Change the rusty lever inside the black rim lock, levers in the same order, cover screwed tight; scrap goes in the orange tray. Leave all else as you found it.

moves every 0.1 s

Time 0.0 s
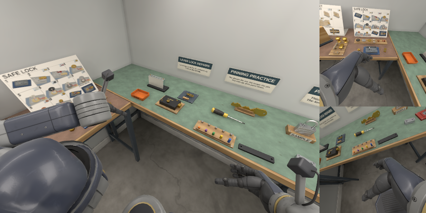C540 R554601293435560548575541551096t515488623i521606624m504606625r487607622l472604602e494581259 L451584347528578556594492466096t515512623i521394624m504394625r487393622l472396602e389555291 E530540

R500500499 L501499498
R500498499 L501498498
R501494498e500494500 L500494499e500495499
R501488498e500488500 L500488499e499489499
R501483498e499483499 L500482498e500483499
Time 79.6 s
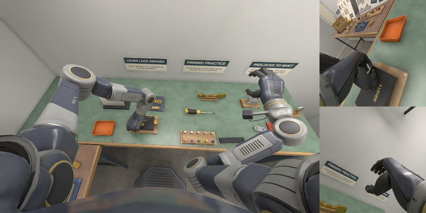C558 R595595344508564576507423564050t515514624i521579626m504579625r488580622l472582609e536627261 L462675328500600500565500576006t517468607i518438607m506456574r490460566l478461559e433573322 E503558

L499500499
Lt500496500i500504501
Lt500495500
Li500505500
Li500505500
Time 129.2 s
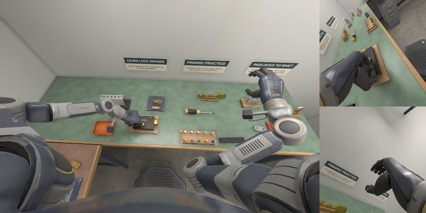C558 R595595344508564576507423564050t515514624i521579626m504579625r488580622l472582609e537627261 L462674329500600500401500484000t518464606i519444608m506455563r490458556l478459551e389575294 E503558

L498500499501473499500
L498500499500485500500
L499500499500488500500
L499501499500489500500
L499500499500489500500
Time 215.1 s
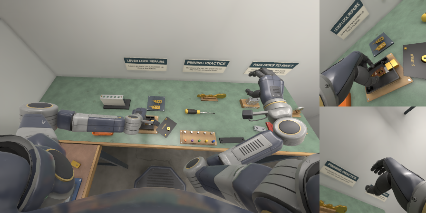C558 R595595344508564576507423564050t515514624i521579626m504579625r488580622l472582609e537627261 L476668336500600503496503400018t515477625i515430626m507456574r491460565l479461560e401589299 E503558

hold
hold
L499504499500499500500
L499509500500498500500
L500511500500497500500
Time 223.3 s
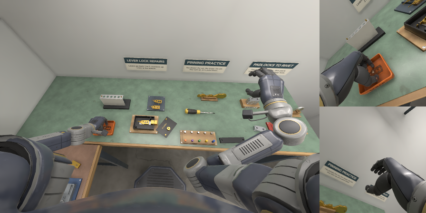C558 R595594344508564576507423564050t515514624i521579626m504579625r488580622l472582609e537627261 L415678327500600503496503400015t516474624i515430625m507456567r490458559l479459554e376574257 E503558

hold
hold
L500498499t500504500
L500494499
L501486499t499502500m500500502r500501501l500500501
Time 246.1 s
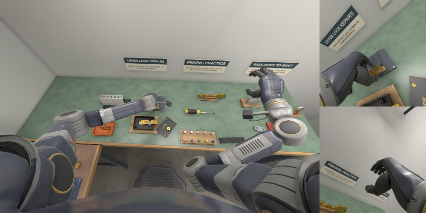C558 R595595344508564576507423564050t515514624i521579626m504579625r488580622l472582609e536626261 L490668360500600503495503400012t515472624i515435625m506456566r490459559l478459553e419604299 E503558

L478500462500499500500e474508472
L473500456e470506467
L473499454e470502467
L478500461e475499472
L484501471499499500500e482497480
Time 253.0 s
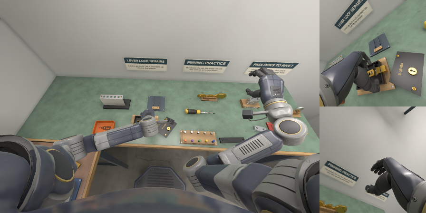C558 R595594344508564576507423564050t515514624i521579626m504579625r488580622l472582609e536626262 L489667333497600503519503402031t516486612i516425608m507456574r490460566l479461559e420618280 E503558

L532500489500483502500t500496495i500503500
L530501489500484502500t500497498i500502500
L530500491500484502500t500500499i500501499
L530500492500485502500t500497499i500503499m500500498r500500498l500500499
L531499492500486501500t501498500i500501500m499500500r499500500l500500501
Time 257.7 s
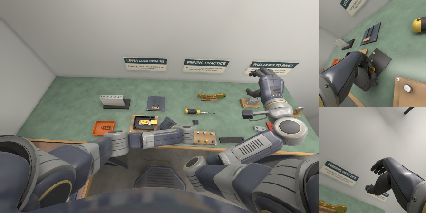C558 R595595344508564576507423564050t515514624i521579626m504579625r488580622l472582609e536626262 L512682326492600500558505419008t518470606i518438607m506456569r490460562l479460556e457620287 E503558

Li502510496m500500497r500500497l500500498
Lm500500497l500500498
Lm500500497r500499497l500500498
hold
L499499499m500499497r500499498l500499498
L499498499
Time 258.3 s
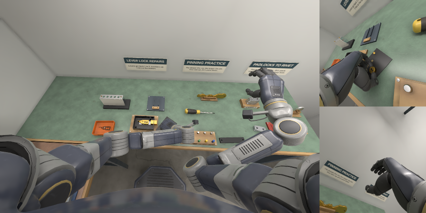C558 R595595344508564576507423564050t515514624i521579626m504579625r488580622l472582609e536626262 L512682326492600500558505419008t518470606i518438608m506456564r490459558l479460552e457620287 E503558

L499496499
L499494499t500492496r499499499l500499499
L499493499
L500493499
L500493499t500493497r500498499
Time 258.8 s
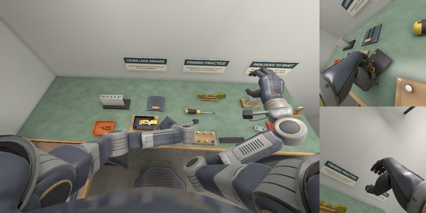C558 R595595344508564576507423564050t515514624i521579626m504579625r488580622l472582609e536626262 L512680326492600500558505419008t517469606i518438608m506455563r490458556l478458551e456620287 E503558

L500493500
L499493500i501509495
L499492499
L499488499
L499481499
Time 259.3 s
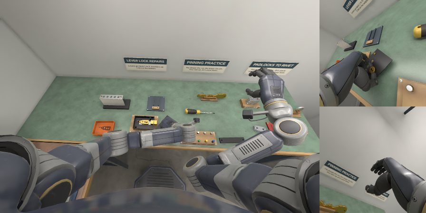C558 R595595344508564576507423564050t515514624i521579626m504579625r488580622l472582609e536626262 L512676326492600500558505418008t517469607i518438608m506455563r490457556l478458551e456620288 E503558

L499477499
L499479499
L497484500500501500500
L493491500500505500500
L486497500500510500500
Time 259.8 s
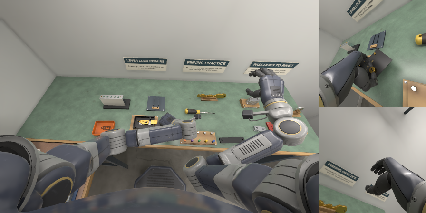C558 R595595344508564576507423564050t515514624i521579626m504579625r488580622l472582609e536626262 L511667326492600500555505417008t517469607i518438608m506455563r490457556l478458551e453620288 E503558

L476500502500516499500
L470500502500520498500e460518455
L474499501501518498500e472518445
L481498500501513499500e487513449
L485499500500511500500e499510449
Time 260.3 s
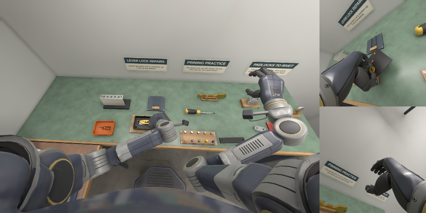C558 R595594344508564576507423564050t515514624i521579626m504579625r488580622l472582609e537626262 L499667328495600502528504404008t517469607i518438608m506455563r490457556l478458551e439628267 E503558

L491497502501510498500e515508441
L489497503501510499500e528504435
L484499501501510500500e527498444
L478501499500513500500e522493452
L471501500500519499500
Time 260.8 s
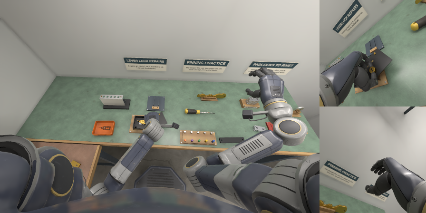C558 R595595344508564576507423564050t515514624i521579626m504579625r488580622l472582609e536626262 L491667329497600503507503400008t517469607i518438608m506455563r490457556l478458551e450629237 E503558

L464501503500523499500
L464499504501524499500
L468498503502523499500
L477499502502517499500
L488500501501509499500
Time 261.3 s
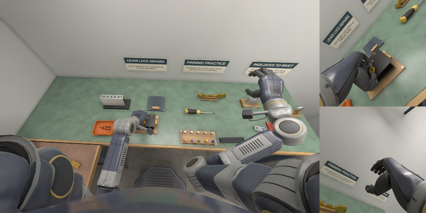C558 R595595344508564576507423564050t515514624i521579626m504579625r488580622l472582609e536626262 L475667331501600504469505405008t517469607i518438608m506455563r490457556l478458551e455626228 E503558

L495504500500504500500
L499508499
L500506498
L500502498
hold
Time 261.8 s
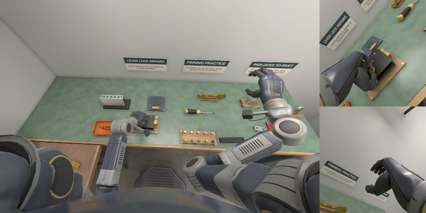C558 R595595344508564576507423564050t515514624i521579626m504579625r488580622l472582609e536626262 L474670331501600504465504406008t517469607i518438608m506455563r490457556l478458551e455626228 E503558

hold
L499500499
L498501500500499501500
L497502500
L497501500500499501500
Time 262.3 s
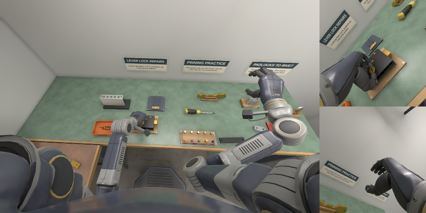C558 R595595344508564576507423564050t515514624i521579626m504579625r488580622l472582609e536626262 L473671331500600504466504406008t517469607i518438608m506455563r490457556l478458551e455626228 E503558

L498502499
L500503499
L500503499
L500502499
hold
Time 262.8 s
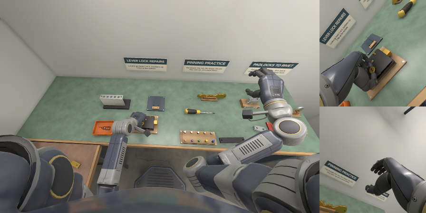C558 R595595344508564576507423564050t515514624i521579626m504579625r488580622l472582609e536626262 L473673331500600504467503406008t517469607i518438608m506455563r490457556l478458551e455626228 E503558

hold
L499497499
L499496499
L500495499
L500495499
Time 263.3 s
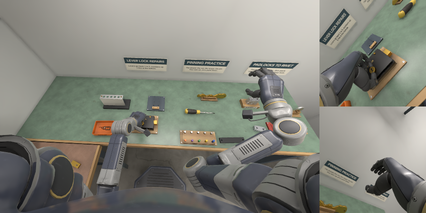C558 R595595344508564576507423564050t515514624i521579626m504579625r488580622l472582609e536626262 L473672331500600504467503406008t517469607i518438608m506455563r490457556l478458551e455626228 E503558

L500496499
hold
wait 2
L500502499
L500504499
L499505499
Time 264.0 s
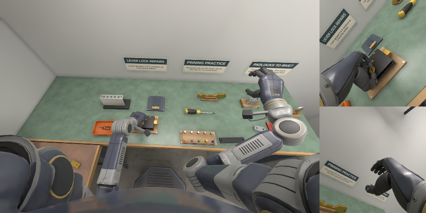C558 R595595344508564576507423564050t515514624i521579626m504579625r488580622l472582609e536626262 L473672331500600504467503406008t517469607i518438608m506455563r490457556l478458551e455626228 E503558

L499505499
L500503499
L500502499
hold
L500500499
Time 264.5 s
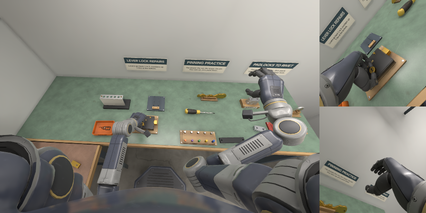C558 R595595344508564576507423564050t515514624i521579626m504579625r488580622l472582609e536626262 L473674331500600504467503406008t517469607i518438608m506455563r490457556l478458551e455626228 E503558

hold
hold
L499499499
hold
L499500498
L500500498
hold
hold
L500499499
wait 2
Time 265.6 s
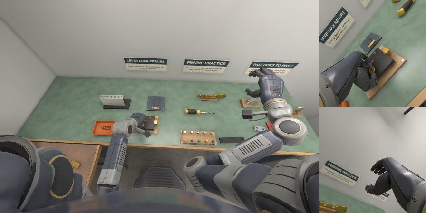C558 R595595344508564576507423564050t515514624i521579626m504579625r488580622l472582609e536626262 L473675331500600504467504406008t517470607i518437608m506455563r490457556l478458551e455626228 E503558

L500500499t500497499i501505498
Lt500500499i500501500
Lt500502500i500499500
Lt500503500i500497500
Lt500504500i500496499
Lt499506500i499493499m500501503r500501502l500501501
Li499495500m500500506r500504504l501502505
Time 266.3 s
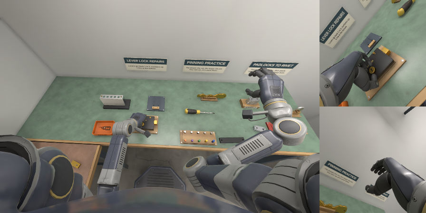C558 R595595344508564576507423564050t515514624i521579626m504579625r488580622l472582609e536626262 L473675331500600504467503406017t516476606i517431607m506456565r490457557l478459551e455626228 E503558

Lt500503500m500500506r500501505l500501504
Lm500500506r500501503l501502504
Lm500501505r500499504l500501504
Lm500501504l501501504
Lr500500503
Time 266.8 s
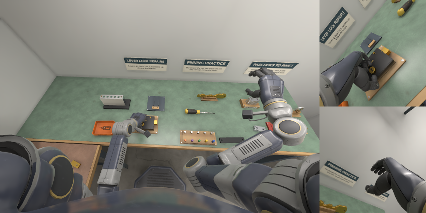C558 R595595344508564576507423564050t515514624i521579626m504579625r488580622l472582609e536626262 L473675331500600504467503406019t517477606i517429608m506457574r490459564l479461559e455626228 E503558

Lr500500502
hold
Lr500501501
L500498499r500501501
L500496499r500501501
L500492499t500499500
L499487499
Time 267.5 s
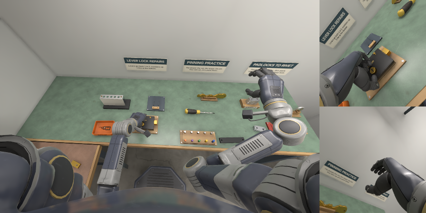C558 R595595344508564576507423564050t515514624i521579626m504579625r488580622l472582609e536626262 L473673331500600504467503406019t517477606i517429608m506457574r490460566l479461559e455626228 E503558

L498487499500495500500t501495500i501505500
L497490499500489500500
L494494498499478500500i501505500
L491498496499466500500t500498500i500505500
L489498496499458500500t500498500e512498498
